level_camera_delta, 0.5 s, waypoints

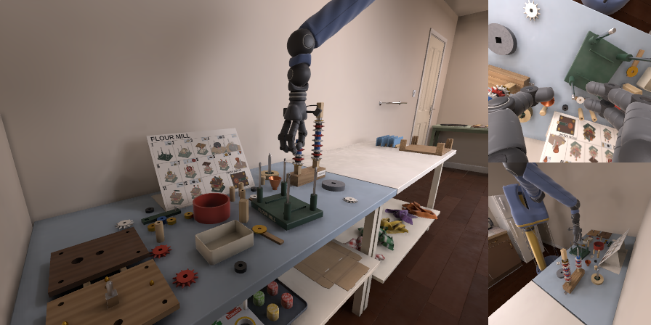R 185 167 809, -1 100 1, -59 0 -81, 51, tips 0 -37 161, 15 36 162, -15 36 162. Base. Camera 376, 0 25 97, 100 1 0

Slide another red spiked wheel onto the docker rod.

R387525356499436498501t500500500i500500500m500500500 B500500500
